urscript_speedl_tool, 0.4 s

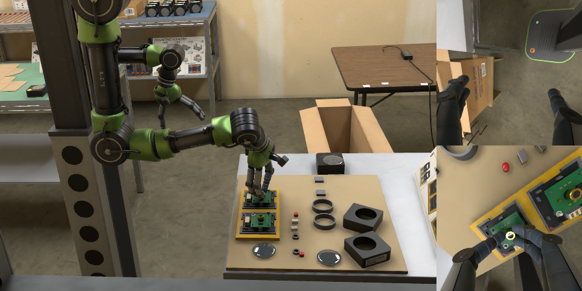R 72 775 1247, 0 100 -1, -57 -1 -82, 11, tips 0 -15 145, 12 13 146, -12 13 146. L -171 732 1646, 34 94 -4, -94 34 11, 126, tips 0 75 145, 12 -74 147, -12 -74 147. Base. Camera 1762, -3 45 89, 100 6 0

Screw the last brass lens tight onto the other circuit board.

speedl(in_tool([-0.003, -0.001, 0.001, 0.02, 0.01, -1.49]), a=5) # right
rq_move(255) # right
set_thumb([0.000, 0.023, -0.008]) # right
set_index([0.000, -0.018, -0.005]) # right
set_middle([0.000, -0.014, -0.006]) # right
speedl(in_tool([0.000, 0.000, 0.000, 0.00, 0.00, 0.00]), a=5) # left
rq_move(0) # left
set_thumb([0.000, 0.000, 0.000]) # left
set_index([0.000, 0.000, 0.000]) # left
set_middle([0.000, 0.000, 0.000]) # left
set_base([0.000, 0.000, 0.000])
